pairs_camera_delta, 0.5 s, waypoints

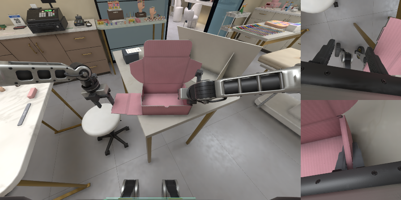R 181 -24 554, -1 4 100, 100 -1 1, 9. L -235 25 555, 17 65 74, 99 -13 -11, 69. Base. Head 0 49. Camera 434, 0 -66 -75

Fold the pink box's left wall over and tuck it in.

R: position x=+0 y=+3 z=+4 rotation rx=+0.9 ry=-0.3 rz=+0.1 grip=-9 | L: position x=+33 y=-39 z=-39 rotation rx=+3.9 ry=-0.3 rz=+0.7 grip=+1 | base forward=+0 left=+0 turn_left=+0.0
